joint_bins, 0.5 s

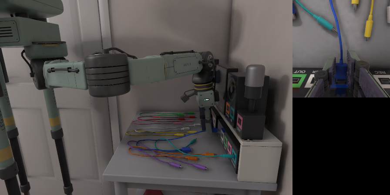R joints 42 93 -90 96 86 -85 54, 791 54 51, 14 0 -99, 0 100 0, 19. Torso joints 620. Base. Camera 659 -620 350, -14 96 -26, 99 13 -4

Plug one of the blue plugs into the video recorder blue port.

127 128 128 126 121 133 128 0 128 128 128 128
